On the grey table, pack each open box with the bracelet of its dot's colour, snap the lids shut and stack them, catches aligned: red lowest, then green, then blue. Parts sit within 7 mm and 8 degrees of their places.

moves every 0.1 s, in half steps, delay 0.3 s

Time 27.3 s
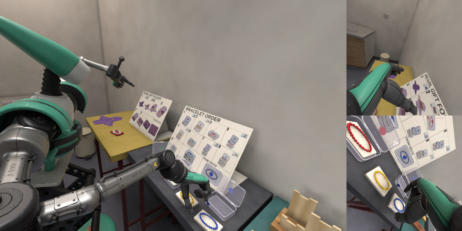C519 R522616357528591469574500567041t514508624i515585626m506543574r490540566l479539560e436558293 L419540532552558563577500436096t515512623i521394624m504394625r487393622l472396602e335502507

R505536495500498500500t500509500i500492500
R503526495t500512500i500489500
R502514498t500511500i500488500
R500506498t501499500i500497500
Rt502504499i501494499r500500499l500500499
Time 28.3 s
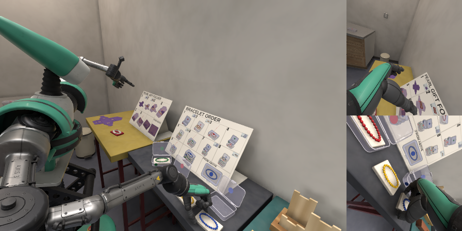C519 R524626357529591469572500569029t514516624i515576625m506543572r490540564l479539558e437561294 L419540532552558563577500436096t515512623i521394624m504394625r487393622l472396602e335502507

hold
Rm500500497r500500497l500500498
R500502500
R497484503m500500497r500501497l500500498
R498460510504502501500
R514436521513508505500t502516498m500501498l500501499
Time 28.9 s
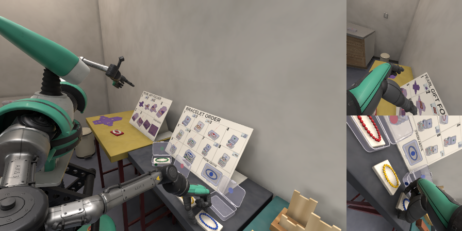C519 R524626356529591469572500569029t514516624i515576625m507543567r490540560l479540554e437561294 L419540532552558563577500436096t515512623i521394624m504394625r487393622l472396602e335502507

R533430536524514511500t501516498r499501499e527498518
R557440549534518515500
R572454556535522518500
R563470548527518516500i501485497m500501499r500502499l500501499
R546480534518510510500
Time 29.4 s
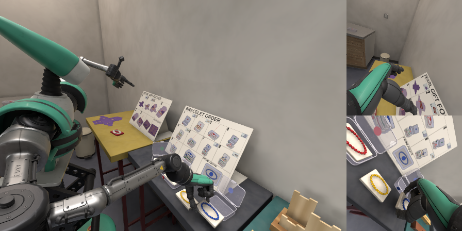C519 R526616361524594476576497565029t515517624i516576625m507544564r490541557l479541552e439560295 L419540532552557563577500436096t515512623i521394624m504394625r487393622l472396602e335502507

R523490517
R507494506502502498500
hold
hold
hold
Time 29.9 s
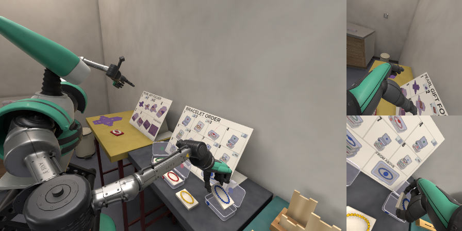C519 R540608372511599494584494554029t515516625i515576625m506545563r490543556l478542551e451564306 L419540532552558563577500436096t515512623i521394624m504394625r487393622l472396602e335502507

R500520500500502500500
R500538500500504500500
R500544500500504500500
R502536500
R502526498t500515498
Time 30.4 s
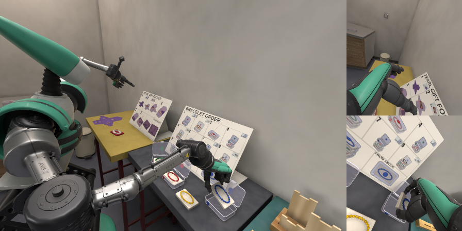C519 R540611372512599494585493553029t515516625i515576625m506545563r490543556l478542551e450565306 L419540532552558563577500436096t515512623i521394624m504394625r487393622l472396602e335502507

R503520495t500511498i501489498
Rt500504500i500496500
Rt501500500i500501500
Rt500499500i500501500
Rt500498500i500502500
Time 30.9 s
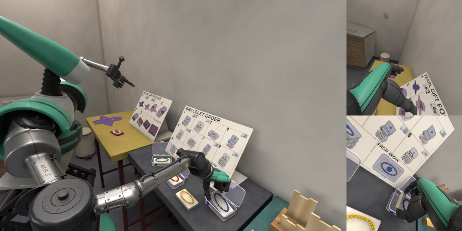C519 R540618372512599494585493552030t515516625i515576625m506545563r490543556l478542551e450567306 L419540532552558563577500436096t515512623i521394624m504394625r487393622l472396602e335502507

Rt500498500i500502500
Rt500497500i500503500
Rt500498500i500502500m500499503r500499502l500499502
Rt500499500m500498507r500499504l500499503
Rt500501500m500498507r500497505l501498506
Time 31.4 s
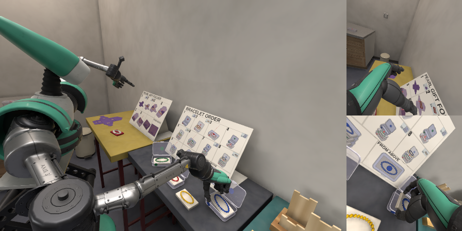C519 R540619371512599494585493552034t515514625i515579625m506545563r490543556l478542551e450567306 L419540532552558563577500436096t515512623i521394624m504394625r487393622l472396602e335502507

Rm500500507r500499506l500499504
Rm500500505l500500503
Rr500501503l500500502
Rr500500502
Rr500500502
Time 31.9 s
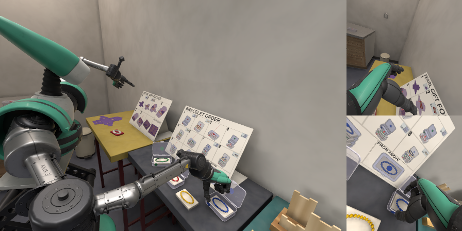C519 R540619371512599494585493552035t515512625i515581625m506543571r490540562l478540556e450567306 L419540532552558563577500436096t515512623i521394624m504394625r487393622l472396602e335502507

Rl501500501
Rr500500501
hold
Rl500499501
hold
R500498500
R500482500
R500458500498498500500i500499500
R504430501493482492500
R512414502487462485500
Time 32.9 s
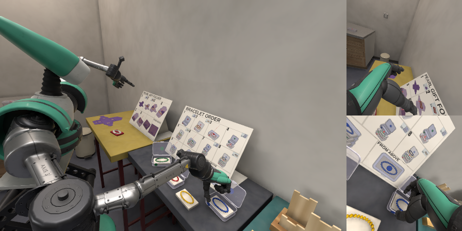C519 R540618371512599494585493552034t515513625i515581625m506543574r490541566l479539560e450567306 L419540532552558563577500436096t515512623i521394624m504394625r487393622l472396602e335502507

R526418501481450482500
R543432501477446481500e524482523
R555464501477448483500
R563492501477454485500
R557514500480466490500
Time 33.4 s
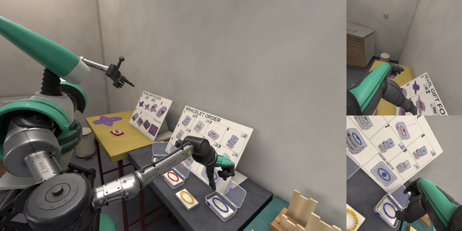C519 R544602371522597489571491570034t515513625i515580625m506543574r490541566l479539560e451563306 L419540532552557563577500436096t515512623i521394624m504394625r487393622l472396602e335502507

R545520499486478491500
R525514499493488494500
hold
hold
hold
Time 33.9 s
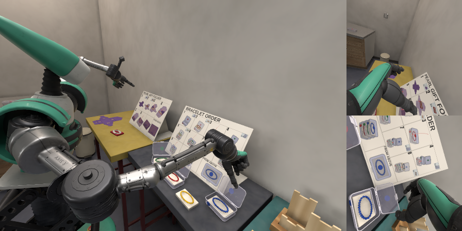C519 R558599372538591483541500591034t515513625i515580625m506543574r490541566l479539560e459563317 L419540532552558563577500436096t515512623i521394624m504394625r487393622l472396602e335502507

hold
R499522496
R496540491
R481538484
R466520476
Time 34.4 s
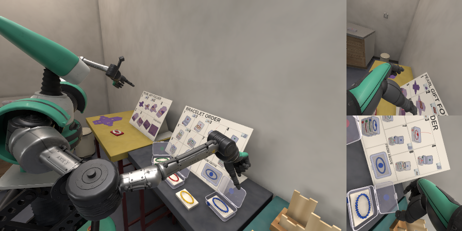C519 R559600371539591483539500592034t515513625i515580625m506543574r490541566l479539560e460563318 L419540532552558563577500436096t515512623i521394624m504394625r487393622l472396602e335502507

R453504470
R446494466
R444496466
R444508466
R448522466
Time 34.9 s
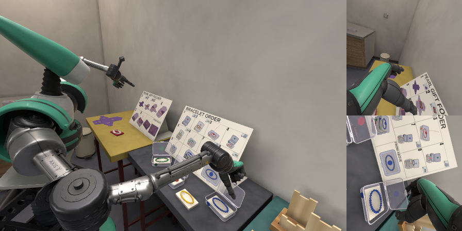C519 R553607367539591483539500592034t515513625i515580625m506543574r490541566l479539560e455565311 L419540532552558563577500436096t515512623i521394624m504394625r487393622l472396602e335502507

R453532470
R462542476
R471548482
R484544488
R493534494
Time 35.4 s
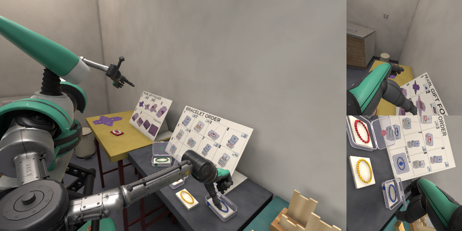C519 R539610358539591483539500592034t515513625i515580625m506543574r490541566l479539560e443561298 L419540532552558563577500436096t515512623i521394624m504394625r487393622l472396602e335502507

R496518499
hold
R500504500i501501500
hold
R500500500
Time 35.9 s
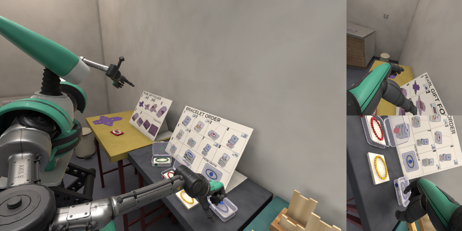C519 R535619356539591484539499592034t515513625i514580625m506543574r490541566l479539560e440561296 L419540532552558563577500436096t515512623i521394624m504394625r487393622l472396602e335502507

R499480504
R496454511498498500500i502500501
R486426538502492500500i501499501
R474416566506486501500i500499500
R466422593508482500500e514492509
R459444608509480498500e523498517
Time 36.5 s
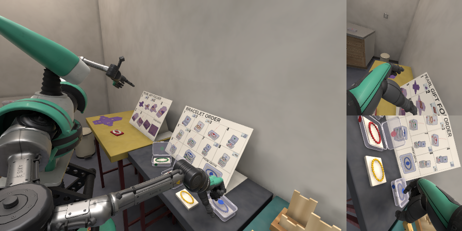C519 R534613357539591484538500592034t515513625i516581626m506543574r490541566l479539560e439560295 L419540532552558563577500436096t515512623i521394624m504394625r487393622l472396602e335502507

R456468621498482502500e542510535
R455488627485484505500
R457498624478488506500
R460500612481490504500
R467498587487494503500
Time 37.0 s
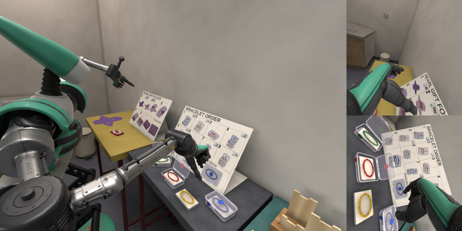C519 R525599384540591492523498597034t515513625i515580625m506543574r490541566l479539560e445560300 L419540532552557563577500437096t515512623i521394624m504394625r487393622l472396602e335502507

R477498561494496501500
R489498530
R496500509500498500500
hold
hold
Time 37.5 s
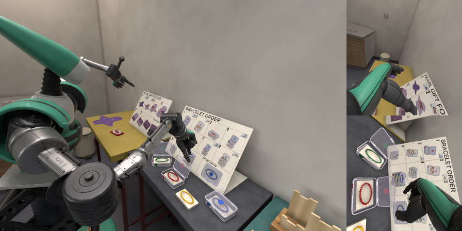C519 R516598407539591483517511598034t515513625i515580625m506543574r490541566l479539560e459564316 L419540532552558563577500436096t515512623i521394624m504394625r487393622l472396602e335502507

hold
R496520501
R490542498
R480544488
R470528477
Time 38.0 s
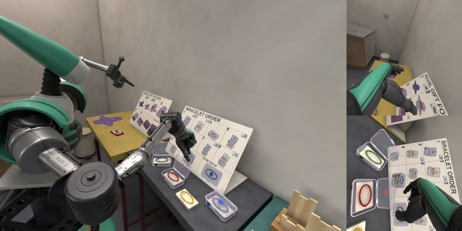C519 R516599407539591484516511598034t515513625i515580625m506543574r490541566l479539560e459564317 L419540532552558563577500436096t515512623i521394624m504394625r487393622l472396602e335502507

R458508469
R449496463
R445496460
R445506460
R449520461
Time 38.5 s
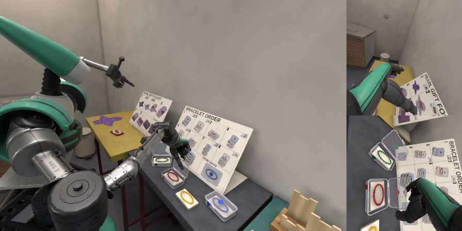C519 R509606402539591484516511598034t515513625i515580625m506543574r490541566l479539560e455566311 L419540532552558563577500436096t515512623i521394624m504394625r487393622l472396602e335502507

R455534464
R463544472
R474548480
R484544488
R493534494
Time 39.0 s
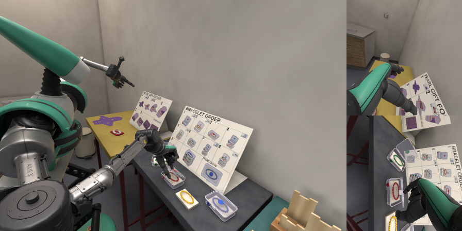C519 R496610392539591484516511598034t515513625i515580625m506543574r490541566l479539560e444562299 L419540532552558563577500436096t515512623i521394624m504394625r487393622l472396602e335502507

R497518497
R498508498i500501500
hold
hold
R500482502t500495500i501508501
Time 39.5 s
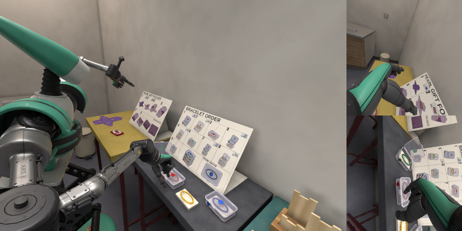C519 R492618390539591484516510598034t515513625i514580625m506543574r490541566l479539560e441562296 L419540532552557563577500436096t515512623i521394624m504394625r487393622l472396602e335502507

R498452510498498502500t500489500i502515501
R496418536503492503500t500485500i501517500e523488515 L500498500
R488404565511486504500i500509499
R485408591517480506500
R481426608517478506500
R480458625500482502500
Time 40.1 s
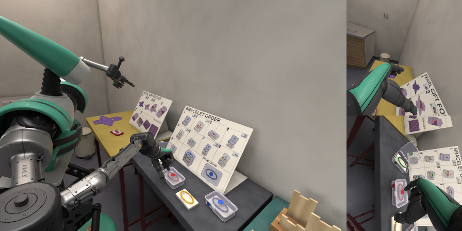C519 R492609393539591486514509599051t515502625i516594626m506543574r490541566l479539560e442561298 L419540532552558563577500436096t515512623i521394624m504394625r487393622l472396602e335502507

R477486636480486500500e596514645
R477506638472488498500
R477514626472490496500
R480518596482494496500
R486512565492496498500
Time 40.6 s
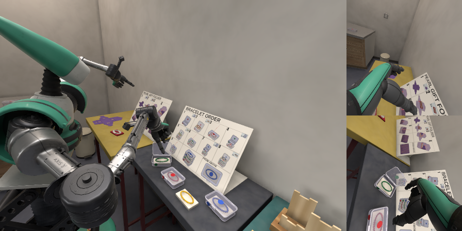C519 R487594422537593494498507600059t515497625i515597625m506543574r490541566l479539560e461564320 L419540531552557563577500437096t515512623i521394624m504394625r487393622l472396602e335502507

R496508530
hold
hold
hold
hold
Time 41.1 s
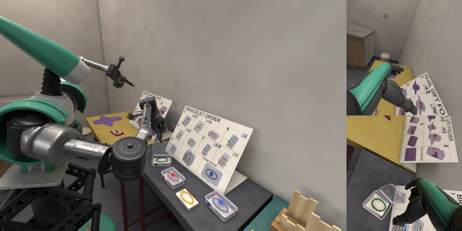C519 R483597444538591483492522597058t515497625i515597625m506543574r490541566l479539560e469564347 L419540532552558563577500437096t515512623i521394624m504394625r487393622l472396602e335502507

R502520500
R505538497
R504540480
R504524464
R503506446
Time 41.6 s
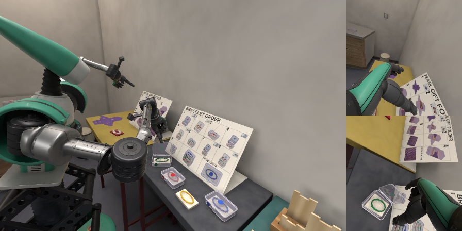C519 R484599444539591484492521597058t515497625i515597625m506543574r490541566l479539560e469565347 L419540532552558563577500436096t515512623i521394624m504394625r487393622l472396602e335502507

R501496437
R502498433e483490435
R502508435e480490432
R503520437
R501534445
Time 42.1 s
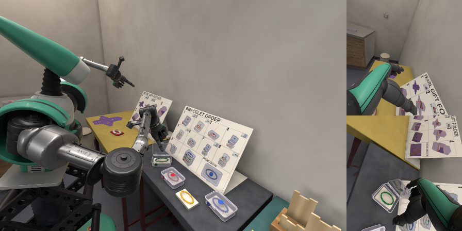C519 R485604434539591484492521598059t515497625i515597625m506543574r490541566l479539560e467567336 L419540532552558563577500436096t515512623i521394624m504394625r487393622l472396602e335502507

R503544456
R501548467
R502542480
R500532490
R501518496
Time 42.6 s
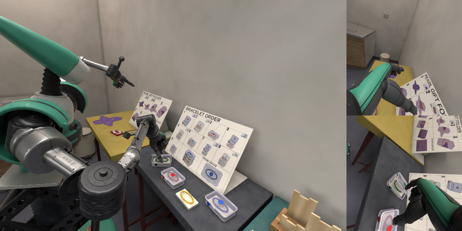C519 R485610419539591484492521598059t515497625i515597625m506543574r490541566l479539560e461567321 L419540532552558563577500436096t515512623i521394624m504394625r487393622l472396602e335502507

R500508498i500499501
Ri501499501
hold
R502504500i502499500
R502490500
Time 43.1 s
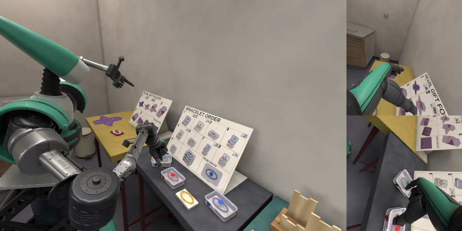C519 R485616416539591485492520598058t515497625i514597625m506543574r490541566l479539560e458569318 L419540532552557563577500436096t515512623i521394624m504394625r487393622l472396602e335502507

R501474504498502500500t500501500
R495468522507502497500t500504501i500496501r500500499
R485476540513502497500t500509501i500491501m500500498r500500497l501501498
R480494557522504494500t500500499i500501500m500500501r500499500l501500500
R480508567526504495500t500501500i500499500m500500501r500500501
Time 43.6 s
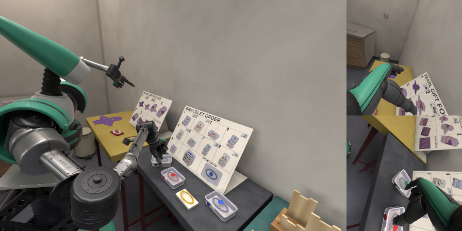C519 R485613417539591485493520598057t515497625i515596626m506543574r490541566l479539560e459568318 L419540532552558563577500436096t515512623i521394624m504394625r487393622l472396602e335502507

R484512558521504496500t500495499i500505499l500500501
R487510542515502497500
R493504523
hold
hold
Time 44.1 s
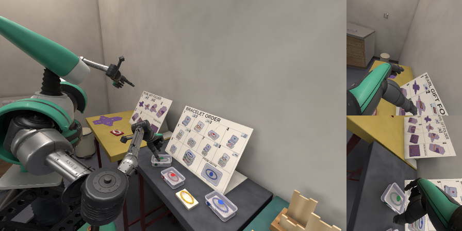C519 R481613432542591499496502600054t515500625i515594626m506543574r490540566l479539560e460573324 L419540532552558563577500436096t515512623i521394624m504394625r487393622l472396602e335502507

hold
R500500500
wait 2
R496526499e497504497
R495552497500502500500t500503500i500497500e493514496
R497556497t500509500i500491500
R498544500t500512500i500488500
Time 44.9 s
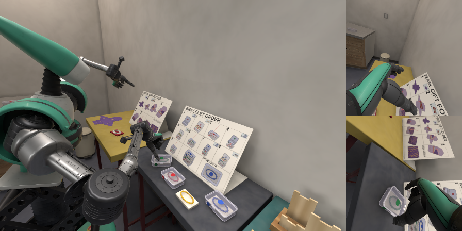C519 R480614434542591501496500600057t515498624i515596625m506543574r490541566l479539560e461575325 L419540532552558563577500436096t515512623i521394624m504394625r487393622l472396602e335502507

R498524500t500512500i500488500
Rt500506500
Rm500500499l500500499
Rt502512500i501487500m500500497r500500497l500500497
Rt503518499i502482499
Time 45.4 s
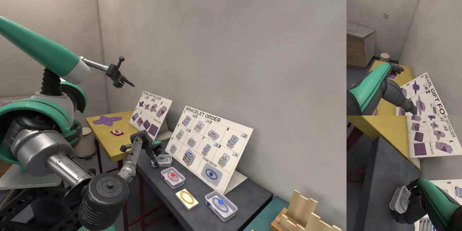C519 R479624433542591501497500600043t514507624i515586625m506543574r490541566l479539560e459578325 L419540532552558563577500436096t515512623i521394624m504394625r487393622l472396602e335502507

Rm500500497r500500497l501500497
Rt502518499i502481499m500500497r500500497l501501498
Rm500500497l501501498
Rm500500497r500500497l500500498
hold
R500498500m500500497r500501497l500500498
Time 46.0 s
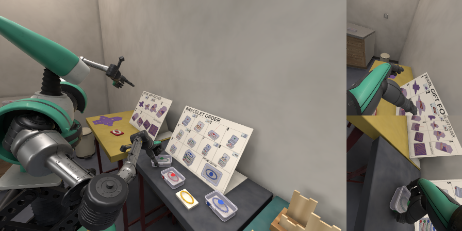C519 R479624433542591501497500600041t514508624i515586625m507543569r490540561l479540555e459578325 L419540532552558563577500436096t515512623i521394624m504394625r487393622l472396602e335502507

R502478498500502500500
R505456495500508500500i501481498m500500497r500501498l500501498
R518444483500526500500
R531446472500546500500m500501498r499501498l500501499
R540454464500558500500
R545462462500562500500
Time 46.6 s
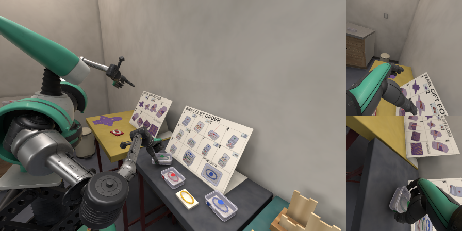C519 R480619432542591499501500600042t515508624i515585625m507543564r490541557l479540552e459577325 L419540532552558563577500436096t515512623i521394624m504394625r487393622l472396602e335502507

R547468461500564500500e512492519
R547470461500564500500e513490523
R548470459500562498500e512490523
R545472461498556498500
R538476463498542500500
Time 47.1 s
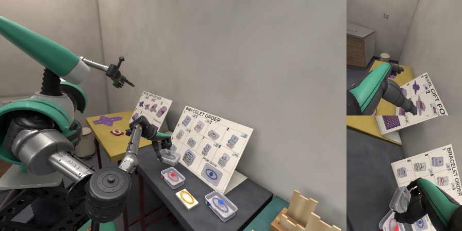C519 R491609422536591479551500586042t515507624i515585625m507544563r490542556l478541551e461575327 L419540532552558563577500436096t515512623i521394624m504394625r487393622l472396602e335502507

R531480470498528500500
R520488482500516500500
hold
hold
hold
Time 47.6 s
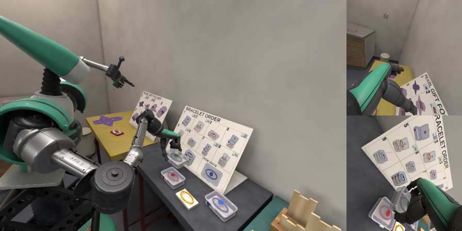C519 R501603413525591466580500560042t515507624i515585625m507544563r490542556l478541551e463573330 L419540532552558563577500436096t515512623i521394624m504394625r487393622l472396602e335502507

hold
R487506483
R478514467
R479536465500502500500t500519499m500501500r500501500l500501500
R487552477
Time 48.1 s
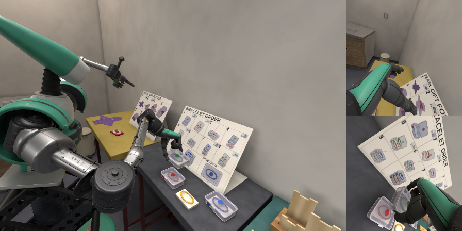C519 R501603412525591466581500559042t515507624i515585625m507544563r490542556l478541551e463573330 L419540532552558563577500436096t515512623i521394624m504394625r487393622l472396602e335502507

R492556488498502500500
R499544496
R500532500
R500522500t500514499i502487499
R500512500t500505500i501496500
